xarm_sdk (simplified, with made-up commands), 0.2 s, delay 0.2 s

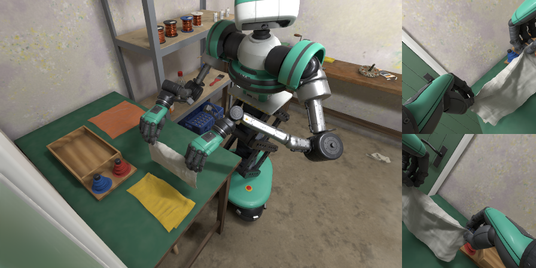R 595 -48 939, 38 13 -92, 86 32 40, 0, tips 16 43 123, 21 57 125, 4 56 125, -13 51 122, -28 54 109. L 561 147 941, 42 1 -91, -91 1 -42, 0, tips 16 -45 123, 21 -58 126, 4 -55 125, -12 -52 122, -28 -53 110. Base. Camera 824 493 1488, -48 -55 -68, -74 67 -1
right.set_servo_cartesian([594.8, -48.1, 938.7, 156.3, 0.4, 110.2])
right.set_gripper_position(0)
right.move_thumb(16.1, 42.8, 122.8)
right.move_index(21.4, 57.4, 125.5)
right.move_middle(3.8, 56.4, 124.9)
right.move_ring(-12.7, 51.5, 121.7)
right.move_little(-27.7, 53.7, 109.1)
left.set_servo_cartesian([561.0, 147.0, 940.8, -155.2, 0.6, -90.6])
left.set_gripper_position(0)
left.move_thumb(16.1, -45.3, 122.6)
left.move_index(21.3, -57.6, 125.5)
left.move_middle(4.4, -54.6, 124.6)
left.move_ring(-12.2, -51.5, 121.7)
left.move_little(-27.7, -53.1, 109.6)
base.move(0.0, 0.0, 0.0)

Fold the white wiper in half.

right.set_servo_cartesian([595.1, -34.0, 938.2, 155.4, 0.3, 110.2])
right.move_thumb(17.0, 54.2, 118.5)
right.move_index(20.6, 48.1, 122.1)
right.move_middle(4.3, 53.3, 122.8)
right.move_ring(-12.7, 51.4, 121.7)
right.move_little(-27.6, 53.6, 109.1)
left.set_servo_cartesian([561.0, 161.5, 940.0, -154.8, 0.5, -90.6])
left.move_thumb(17.1, -56.1, 118.3)
left.move_index(20.8, -48.6, 122.2)
left.move_middle(4.6, -51.0, 122.8)
left.move_ring(-12.2, -51.4, 121.7)
left.move_little(-27.6, -53.1, 109.6)
base.move(0.0, 0.1, 0.0)
